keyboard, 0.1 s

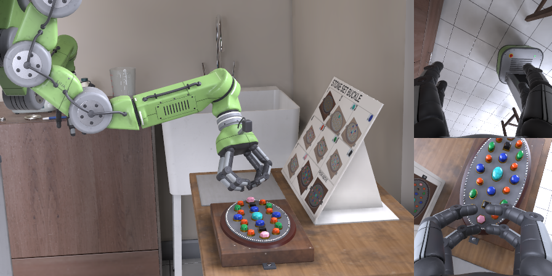R 77 466 1472, 22 84 -50, -91 -1 -42, 10, tips 18 -15 131, 18 11 131, -18 11 131, -18 -12 131. L -458 455 2163, 0 100 0, 48 0 -88, 126, tips 18 74 147, 18 -74 147, -18 -74 147, -18 74 147. Base. Camera 541, -1 23 97, 100 4 0

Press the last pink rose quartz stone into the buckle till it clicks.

R> d2 f2 s4 i2 j1 x8 thumb 0 1 0 index 0 -1 0 middle 0 -1 0 ring 0 1 0
